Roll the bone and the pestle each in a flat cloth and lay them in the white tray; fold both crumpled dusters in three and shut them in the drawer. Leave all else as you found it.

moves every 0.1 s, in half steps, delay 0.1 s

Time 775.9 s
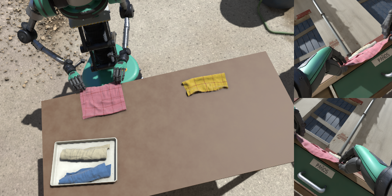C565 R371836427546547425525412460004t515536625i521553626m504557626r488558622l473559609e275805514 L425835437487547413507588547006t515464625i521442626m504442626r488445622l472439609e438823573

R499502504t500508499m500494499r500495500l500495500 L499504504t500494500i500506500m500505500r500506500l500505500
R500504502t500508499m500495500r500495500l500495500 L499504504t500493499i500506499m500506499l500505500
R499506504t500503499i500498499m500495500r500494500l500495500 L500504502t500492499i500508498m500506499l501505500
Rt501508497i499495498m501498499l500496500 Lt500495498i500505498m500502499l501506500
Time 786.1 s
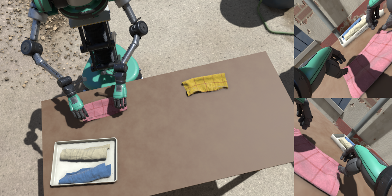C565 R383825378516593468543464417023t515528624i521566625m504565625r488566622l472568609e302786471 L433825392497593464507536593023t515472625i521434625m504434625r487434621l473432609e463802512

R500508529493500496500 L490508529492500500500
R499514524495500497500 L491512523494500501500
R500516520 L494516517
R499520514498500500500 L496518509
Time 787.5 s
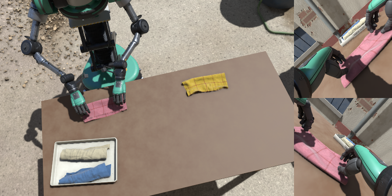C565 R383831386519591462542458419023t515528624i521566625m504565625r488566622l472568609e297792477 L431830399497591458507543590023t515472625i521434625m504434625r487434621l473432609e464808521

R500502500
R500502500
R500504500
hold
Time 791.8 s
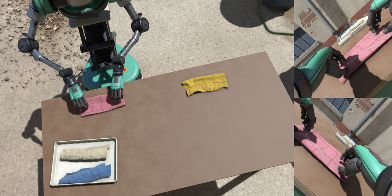C565 R378833397519591462542458420022t515528624i521566625m504565625r488566622l472568609e289795483 L427832408497590457507543590021t515471624i521434625m504434625r487434621l473432609e464811527

R496506507 L496504507
R493506513 L495504513t501505501
R493504515t500493502 L493502515
R492504517 L492502517
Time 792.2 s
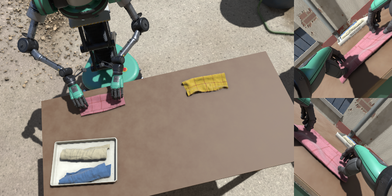C565 R378833398519591462542458420022t515528624i521566625m504565625r488566622l472568609e288795484 L426832409497590457507543590021t514470624i521434625m504434625r487434621l473432609e464812529

R492506517 L492504517t501506501
R492506517 L494504517
R495504513t500493501 L495504513t501506501
R496504509 L496504509
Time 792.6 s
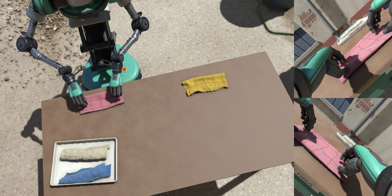C565 R376833401519591462542458420022t515528625i521566625m504565625r488566622l472568609e286795486 L425832413497590457507543590021t515471624i521434625m504434625r487434621l473432609e464813531

R497506505
L500504502
Lt501506501
Rt500493500
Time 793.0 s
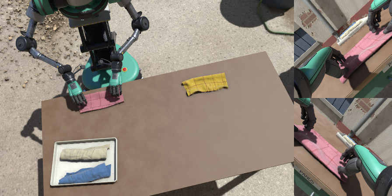C565 R376833403519591462542458420022t515528625i521566625m504565625r488566622l472568609e285795487 L424832414497590457507543590021t515471624i521434625m504434625r487434621l473432609e464813532

Lt501507501
hold
Lt501507502
Rt500494501
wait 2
Rt500495501 L500504500
L500504502
R497504504 L499504504
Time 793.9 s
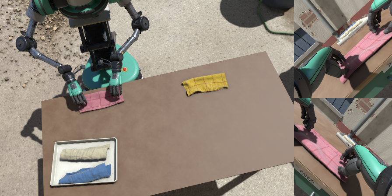C565 R376833403519591462542458420023t515528624i521566625m504565625r488566622l472568609e285795487 L424832414497590457507543590022t515471625i521434625m504434625r487434621l473432609e465813532

R494504507 L496504507t500507500
R491506513 L493504513
R489506516 L490504518
R488504520t499495502 L488504520
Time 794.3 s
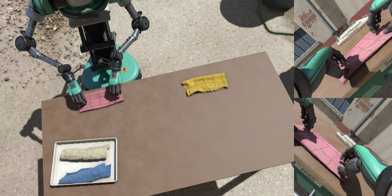C565 R375833404519591462542458420022t515528624i521566625m504565625r488566622l472568609e284795488 L423832416497590457507543590023t515473624i521434625m504434625r487434621l473432609e464814533

R488504520 L488504520
R488506520 L488504520t501505501
R488506518 L488504518
R491506514t500493501 L491504514t501504501
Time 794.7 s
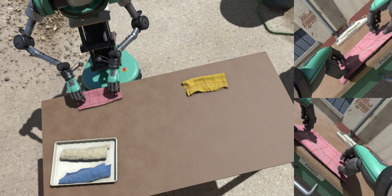C565 R372833408519591462542458420020t515530625i521566625m504565625r488566622l472568609e281795490 L421832420497590457507543590024t515473624i521434625m504434625r487434621l473432609e464815536

R494504509 L494504511
Rt500492501 Lt501504501
R498506502 Lt501504501
Lt501504501
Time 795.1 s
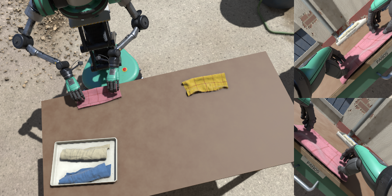C565 R371833410519591462542458420021t515529625i521566625m504565625r488566622l472568609e279794492 L420832421497590457507543590023t515472624i521434625m504434625r487434621l473432609e464815537

Rt500492500
Rm500501500l500501500 Lt501506501i500498500m500498500r500498500l500498500
R498504500t499485500i500506500m500506500r500506500l500507500 L500502500t501513501i500493500m500493500r500492500l500492500
R498500500t499482500i500509500m500509500r500509500l500509500 L500498498t501518500i500490500m500490500r500489500l500490500
R500496500t499481500 L500494498t501519500l500492500
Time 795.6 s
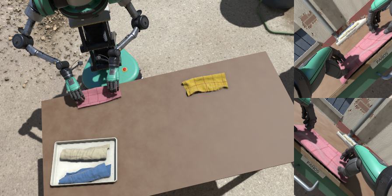C565 R371833410519591462542458420029t515525624i521569625m504569625r488569622l472572609e279794492 L420832421497590457507543590030t515475625i521430625m504430625r487429621l473427609e464815537

R500490498500500500500t500484500 L500488498502500500500t500517500l500496500
R500484498 L502482498
R500476498498500498500t500493500 L502474498
R502470498496502497500t500501500 L502468498498500502500t499498500
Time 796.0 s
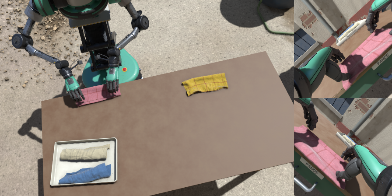C565 R371831410519591462542458419051t515508624i521574625m504575625r487575622l472577609e278794491 L420829421497591458507542591053t516492625i521424625m504424625r487423621l473422609e464815536

R502470500496504497500t500509500 L500468500496500501500t499491500
R504474501495506497500t500511500 L500472500t499490500
R504478501495506497500 L500476500496500499500t500493500
R504484501 L500482500
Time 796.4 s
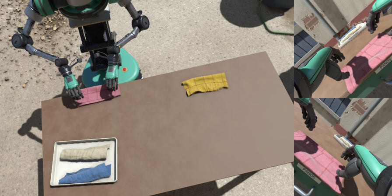C565 R372825410520589459538454420043t515516624i521574625m504575625r487575622l472577609e278793491 L420823421496590456507544590046t515485625i521424625m504424625r487423621l473422609e465814535

R502490500498502500500 L500488500
L500492500
R500498502
hold
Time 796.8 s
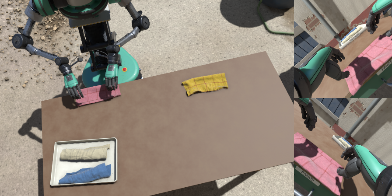C565 R372823410520588458537453420041t515519624i521574625m504575625r487575622l472577609e279794491 L420820421497590456507545589044t515483625i521424625m504424625r487423621l473422609e465814534

hold
hold
B495500500
B482500500
R500498502 B465500500
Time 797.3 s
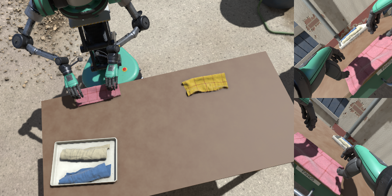C565 R372823410520589458537453420041t515519624i521574625m504575625r487575622l472577609e279794492 L420821421497590456507544589044t515483625i521424625m504424625r487423621l473422609e465814535

L498494510498500502500 B451500500
B443500500
L498496508498500500500 B440500500
B444500500
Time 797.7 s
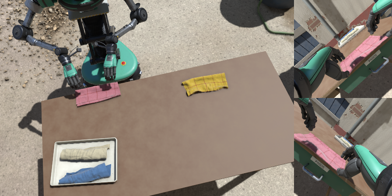C565 R368823431520588457537453420041t515519624i521574625m504575625r487575622l472577609e275794509 L416820442496589455507545589044t515483625i521424625m504424625r487423621l473422609e461814552

L501502496 B454500500
B469500500
B486500500
hold
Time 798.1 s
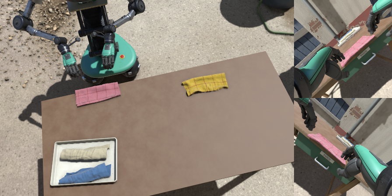C565 R364822448520588457537453420041t515519624i521574625m504575625r487575622l472577609e271794528 L412820459496589455507546589044t515483625i521424625m504424625r487423621l473422609e457814571

hold
hold
hold
hold
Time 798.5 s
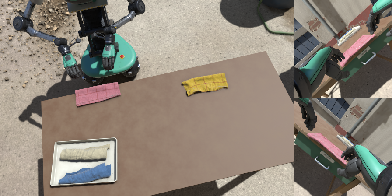C565 R365823446520588458537453420041t515519624i521574625m504575625r487575622l472577609e271794528 L412821457496589455507545589044t515483625i521424625m504424625r487423621l473422609e457814571

hold
hold
hold
hold
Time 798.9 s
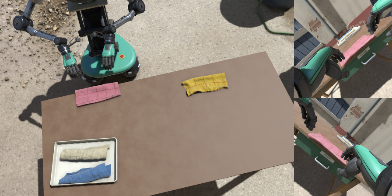C565 R365823447520588458537453420041t515519624i521574625m504575625r487575622l472577609e271794528 L412821458496589455507545589044t515483625i521424625m504424625r487423621l473422609e457814572

hold
R502504500498502500500t500504500i500497500m500497500r500497500l500497500
R506510501t500503500i500498500m500499500
R512520502495504497500t500501500m500499500l500499500
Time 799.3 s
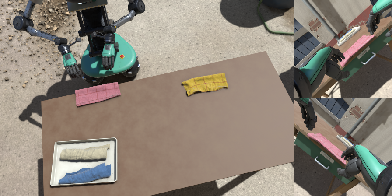C565 R365824447520588457536453420038t515520624i521573625m504573625r488574622l472575609e271794528 L412821458496589455507545589044t515483625i521424625m504424625r487423621l473422609e457814571

R518528502491508496500t500501500l500499500
R522540501489510496500t500506500i500497500m500498500
R529546500487512495500t500500501i500499500m500500501
R531548500487512495500t500505500i500497500m500498500
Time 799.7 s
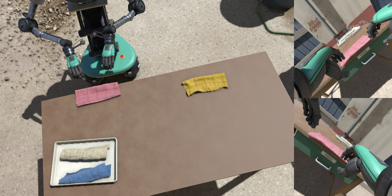C565 R369830447519585451531447421032t515524624i521571625m504572625r488572622l472574609e276800531 L412821458496589455507545589044t515483625i521424625m504424625r487423621l473422609e457814571

R533548501487512495500t500498500i500501500m500499500
R533546499487512495500i500501500
R535546497488512498500e556536516
R538544496490512498500e557530510
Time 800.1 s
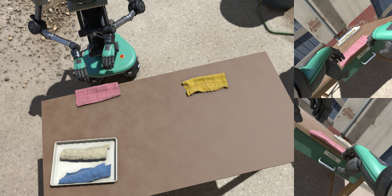C565 R375839446518579442522439424033t515523624i521571625m504571625r488572622l472574609e286810536 L412821458496589455507545589044t515483625i521424625m504424625r487423621l473422609e457814571

R538542492490510498500
R535542487492510498500
R532540484492508498500
R524534482
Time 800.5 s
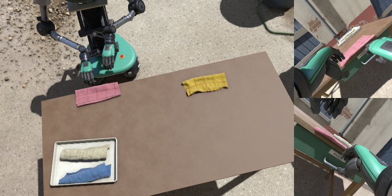C565 R382848444514575436516434426034t515522624i521572625m504571625r488572622l472574609e298816537 L412821458496589455507545589044t515483625i521424625m504424625r487423621l473422609e457814571

R518528483498502500500
R511518484
R506512491
R501504494
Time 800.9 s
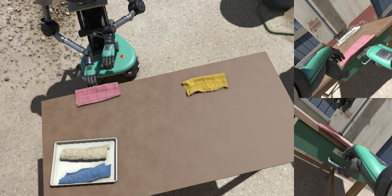C565 R386854440513574435515433427034t515522624i521572625m504571625r488572622l472574609e306817537 L412821458496589455507545589044t515483625i521424625m504424625r487423621l473422609e457814571

hold
R500500500
hold
hold
hold
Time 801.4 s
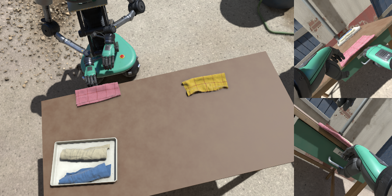C565 R386854440513574435515433427034t515522624i521572625m504571625r488572622l472574609e306817536 L412821458496589455507545589044t515483625i521424625m504424625r487423621l473422609e457814571

R500500498t500503500i500498500m500497500r500497500l500497500
R501504494i500499500m500499500r500496500
R502510488t500507499i500497500m500498500
R503516484t500499500i499500500m501500500
R504520480t500504500i500498500m500498500
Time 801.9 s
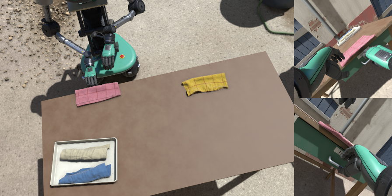C565 R386855438513574434515433427027t515527624i521569625m504569625r488568622l472571609e307817536 L412821458496589455507545589044t515483625i521424625m504424625r487423621l473422609e457814571

R504522478t500499500
R504522478t500503500i500498500
R504522478t500498500
R504522480
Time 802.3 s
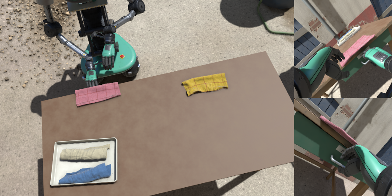C565 R387860434513574435515433427025t515528624i521568625m504568625r488568622l472571609e312816534 L412821458496589455507545589044t515483625i521424625m504424625r487423621l473422609e457814571

R504518480
R503514486
R502508492
hold
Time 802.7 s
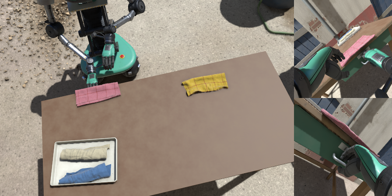C565 R388864431513574435515433427027t515526624i521567625m504568625r488568622l472571609e316815531 L412821458496589455507545589044t515483625i521424625m504424625r487423621l473422609e457814571

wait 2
Rt500504500i500496500m500495500r500494500l500495500
hold
Rt500504500i500495500m500495500r500494500l500495500
Rt500504500i500495500m500495500r500494500l500494500
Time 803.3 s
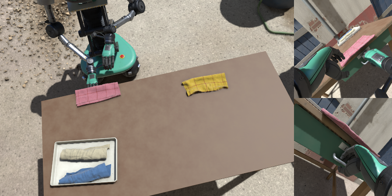C565 R388864430513574435515433427021t515528624i521565625m504564625r488564622l472567609e316815531 L412821458496589455507545589044t515483625i521424625m504424625r487423621l473422609e457814571

Ri500495500m500495500r500494500l500494500
Rt500504500i500495500m500495500r500494500l500494500
Rt500504500i500495500m500495500r500494500l500494500
Rt500504500i500495500m500495500r500499499l500494500
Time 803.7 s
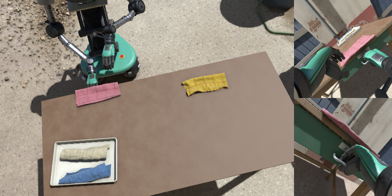C565 R388864430513574435515433427011t515532624i521559625m504558625r487557622l472560609e316815531 L412821458496589455507545589044t515483625i521424625m504424625r487423621l473422609e457814571

R500500500t500504500i500495500m500495500r500500499l500494500
Rt500504500i500495500m500495500
Rt500504500m500499499
Rt500505498i500496498m500498498r500499499
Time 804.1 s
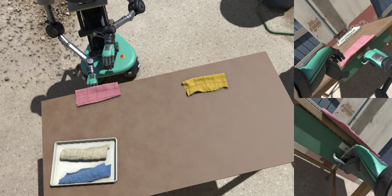C565 R388864430513574435515433427002t515536624i521554626m504553626r487557622l472554610e316815531 L412821458496589455507545589044t515483625i521424625m504424625r487423621l473422609e457814571

Rt501516494i499490496m501495498r501497499l501498499
Rt503525488i499485493m501492496r501496499l501497499
Rt503527487i499485493m501492496
Rt503527487i498485493m500493496
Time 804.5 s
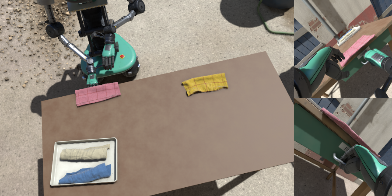C565 R388864430513575435515433427000t515539624i521552625m504551625r488556621l472553610e317815531 L412821458496589455507545589044t515483625i521424625m504424625r487423621l473422609e457814571

Rt503526488r500496498
Rl501496499
Ri503485493l502496499
hold
hold
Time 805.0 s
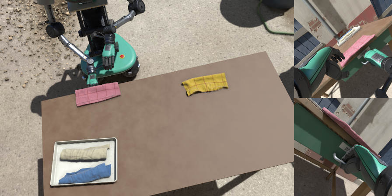C565 R388864430512575434516433427000t515540623i517551625m504550625r487555621l471553610e317814531 L412821458496589455507545589044t515483625i521424625m504424625r487423621l473422609e457814571

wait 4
R499496506
R498496508
R496496511
R495496515
R496496522
R495496525
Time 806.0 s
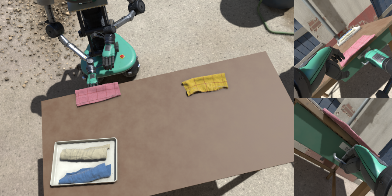C565 R388864431512575435516433427000t515540623i517551625m504550625r487555621l471553610e316815531 L412821457496589455507545589044t515483625i521424625m504424625r487423621l473422609e457814571

R494496529498500498500
R493496535
R492496539
R491496543500502498500
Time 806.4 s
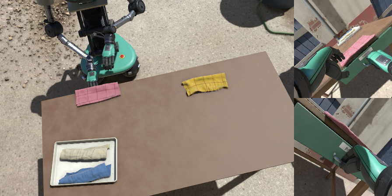C565 R386864437512574434517433428000t515540623i517551625m504550625r487555621l471553610e313817534 L412821457496589455507545589044t515483625i521424625m504424625r487423621l473422609e457814571

R491496543
R491496543
R491496543500500498500
R491496543
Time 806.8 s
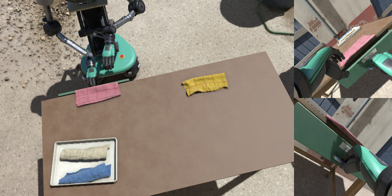C565 R385864444512574434517433428000t515540623i517551625m504550625r487555621l471553610e308819539 L412821457496589455507545589044t515483625i521424625m504424625r487423621l473422609e457814571

R491496545
R491496543
R491496543
R491496543500500500500
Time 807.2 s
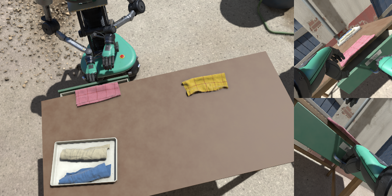C565 R383864451512574434517433428000t515540623i517552625m504550625r487555621l471553610e304820543 L412821458496589455507545589044t515483625i521424625m504424625r487423621l473422609e457814571

R491496545
R491496543
R492496537
R494496529
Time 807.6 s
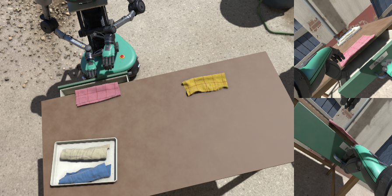C565 R382864459511575434518433428000t515540623i517552625m504550625r487555621l471553610e300821548 L412821458496589455507545589044t515483625i521424625m504424625r487423621l473422609e457814571

R496496522
R497496516
hold
hold
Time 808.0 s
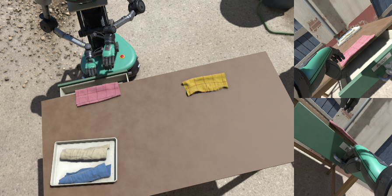C565 R381864461511575434518433428000t515540623i517552625m504550625r487555621l471553610e299821550 L412821458496589455507545589044t515483625i521424625m504424625r487423621l473422609e457814571

hold
R498496508
R498496510
R497496514
R497496516
R498496518
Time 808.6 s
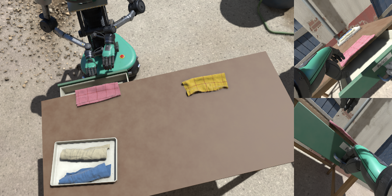C565 R381864462511575434518433428000t515540623i517552625m504550625r487555621l471553610e298821550 L412821457496589455507545589044t515483625i521424625m504424625r487423621l473422609e457814571

R498496518
R498496520
R498496520
R498496520
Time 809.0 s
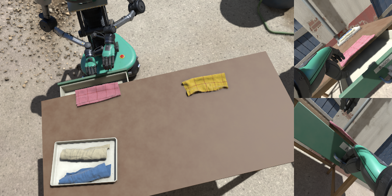C565 R381864464511574434518433428000t515540623i517552625m504550625r487555621l471553610e297821552 L412821457496589455507545589044t515483625i521424625m504424625r487423621l473422609e457814571

R498496518
R498496518
R498496520
R498496520500500500500
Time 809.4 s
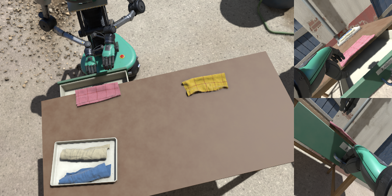C565 R380864467511574434518433428000t515540623i517552625m504550625r487555621l471553610e296821553 L412821458496589455507545589044t515483625i521424625m504424625r487423621l473422609e457814571

R498496520
R498496518
R498496520
R498496520
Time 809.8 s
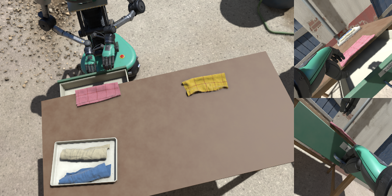C565 R380864469511575434519434428000t515540623i517552625m504550625r487555621l471553610e295821554 L412821458496589455507545589044t515483625i521424625m504424625r487423621l473422609e457814571

R498496520
R498496520
R498496520
R498496520
